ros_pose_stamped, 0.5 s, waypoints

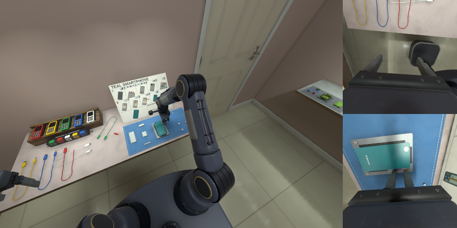R 539 -188 22, 0 0 -100, 100 0 0, 21. L 323 469 225, 0 0 -100, 0 -100 0, 96. Base. Head -24 50. Camera 43 -30 736, 59 -26 -77, -40 -92 0
right_pose: {position: {x: 0.5393, y: -0.1883, z: 0.0220}, orientation: {x: -0.708, y: -0.706, z: -0.001, w: 0.001}}
right_gripper: {position: 0.0208}
left_pose: {position: {x: 0.3234, y: 0.4689, z: 0.2255}, orientation: {x: 1.000, y: 0.001, z: -0.002, w: 0.001}}
left_gripper: {position: 0.0960}
base: {forward: 0.0000, left: 0.0000, turn_left: 0.000}
head: {pan: -0.415, tilt: 0.870}

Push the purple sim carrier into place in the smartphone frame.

right_pose: {position: {x: 0.5281, y: -0.1867, z: 0.0218}, orientation: {x: -0.705, y: -0.709, z: -0.002, w: 0.001}}
left_pose: {position: {x: 0.3234, y: 0.4687, z: 0.2256}, orientation: {x: 1.000, y: 0.001, z: -0.002, w: 0.000}}
